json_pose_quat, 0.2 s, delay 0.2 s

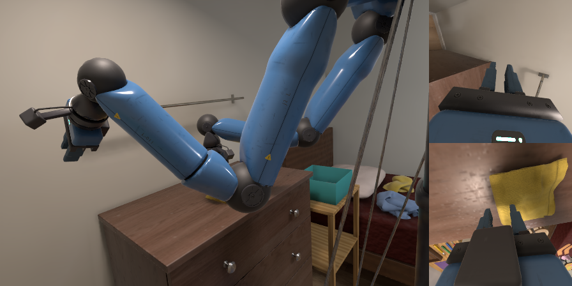R 475 112 253, -1 -9 -100, 5 -99 9, 41. L 493 542 478, 81 12 -58, 59 -15 79, 22. Base. Camera -110 684 558, 70 -69 -18, -71 -70 -10
{"right": {"position": [0.475, 0.112, 0.253], "rotation": [0.046, 0.999, 0.025, -0.004], "gripper": 0.041}, "left": {"position": [0.493, 0.542, 0.478], "rotation": [0.258, 0.657, 0.598, 0.380], "gripper": 0.022}, "base": [0.000, 0.000, 0.000]}

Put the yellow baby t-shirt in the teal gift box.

{"right": {"position": [0.474, 0.104, 0.226], "rotation": [0.052, 0.998, 0.032, 0.000]}, "left": {"position": [0.494, 0.542, 0.478]}}
